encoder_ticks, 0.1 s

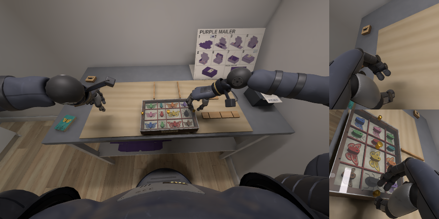R joints 100 65 -111 120 101 -42 -22, 438 -178 79, -1 0 -100, 36 93 0, 20, tips 15 30 124, 24 65 125, 6 64 125, -10 40 62, -22 40 57. L joints 121 62 -123 138 58 -81 102, 441 255 130, 0 0 -100, -92 -39 0, 26, tips 15 -26 124, 24 -67 125, 6 -67 125, -10 -40 66, -21 -39 60. Torso joints 619. Base. Camera 123 -5 520, 58 -4 -81, -6 -100 0
3189,2790,784,3416,3202,1565,1802,20,15,30,124,24,65,125,6,64,125,-10,40,62,-22,40,57,3421,2749,649,3615,2708,1121,3209,26,15,-26,124,24,-67,125,6,-67,125,-10,-40,66,-21,-39,60,619,0,0,2048

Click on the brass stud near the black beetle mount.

3191,2791,787,3416,3205,1561,1802,20,15,29,125,24,64,125,6,65,125,-10,41,65,-21,40,58,3421,2749,649,3615,2708,1121,3209,26,15,-26,124,24,-67,125,6,-67,125,-10,-40,66,-21,-39,60,619,0,0,2048
